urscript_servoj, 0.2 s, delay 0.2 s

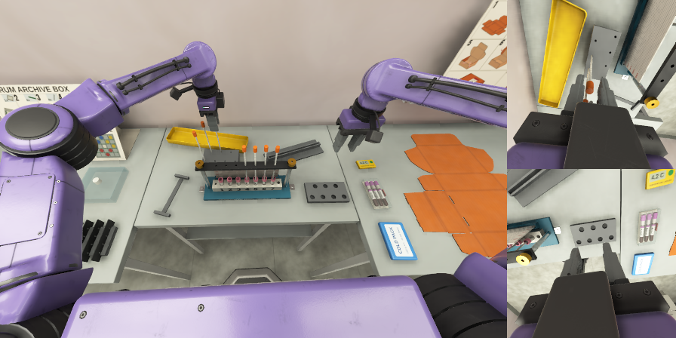R joints 140 57 41 108 -39 -95 66, 478 -297 222, 0 0 -100, 0 -100 0, 37. L joints 104 19 75 64 -40 -105 -15, 611 108 204, 0 0 -100, -100 2 0, 25. Torso joints 805. Base. Head -3 56. Camera 121 -4 649, 56 -3 -83, -5 -100 0
servoj([2.4478, 0.9923, 0.7204, 1.8888, -0.6781, -1.6543, 1.1585]) # right
rq_move(155) # right
servoj([1.8210, 0.3342, 1.3052, 1.1183, -0.6980, -1.8355, -0.2684]) # left
rq_move(188) # left
set_torso([0.805])
set_base([0.000, 0.000, 0.0000])
set_head([-0.0477, 0.9793])

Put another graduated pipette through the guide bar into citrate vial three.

servoj([1.8317, 0.3343, 1.3058, 1.1192, -0.6856, -1.8469, -0.2624]) # left
rq_move(234) # left
set_base([0.000, 0.000, 0.0004])
set_head([-0.0474, 0.9776])
